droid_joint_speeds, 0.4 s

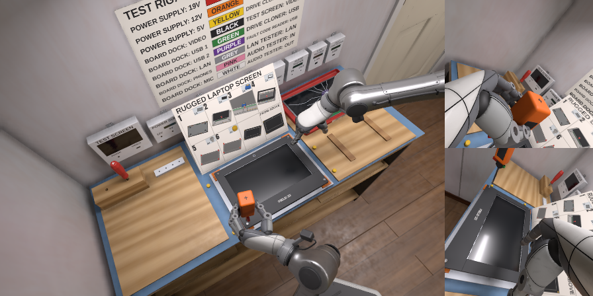R joints 95 56 -94 98 111 -45 -20, 677 -134 962, 0 -14 -99, 28 95 -14, 71, tips 9 -10 133, 16 107 136, 6 47 80, -11 43 72. L joints 14 12 -37 136 -48 -94 124, 551 191 1024, 93 -25 -29, -26 -97 0, 36, tips 14 -24 133, 25 -75 136, 7 -76 136, -12 -77 131. Torso joints 680. Base. Camera 339 297 1726, 51 -17 -85, -46 -88 -10

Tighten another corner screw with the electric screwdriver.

[0.00, 0.00, 0.00, 0.00, 0.00, 0.00, 0.00, 0.32, 0.000, 0.000, 0.000, 0.000, 0.000, 0.000, 0.000, 0.000, 0.000, 0.000, 0.000, 0.000, -0.05, 0.02, -0.01, -0.02, -0.02, 0.07, 0.05, 0.80, 0.000, 0.000, 0.000, 0.000, 0.000, 0.000, 0.000, 0.000, 0.000, 0.000, 0.000, 0.000, 0.001, 0.000, 0.000, 0.000]
